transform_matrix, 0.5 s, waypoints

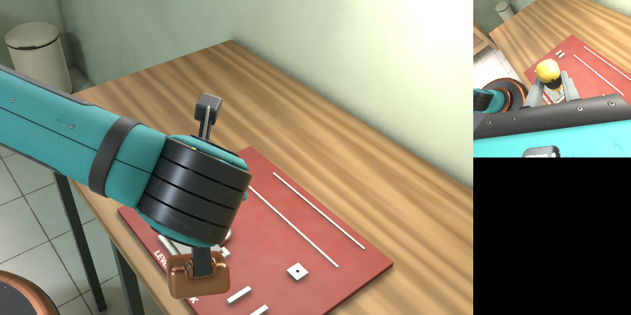R 431 -441 192, 50 59 -64, 76 -65 1, 33. Camera 117 -820 641, 55 53 -64, 69 -72 0
matrix: 0.409 0.762 0.502 0.431 0.487 -0.648 0.585 -0.441 0.771 0.005 -0.636 0.192; gripper: 0.033

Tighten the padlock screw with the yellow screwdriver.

matrix: 0.583 0.421 0.695 0.432 0.267 -0.907 0.325 -0.439 0.768 -0.004 -0.641 0.189; gripper: 0.023
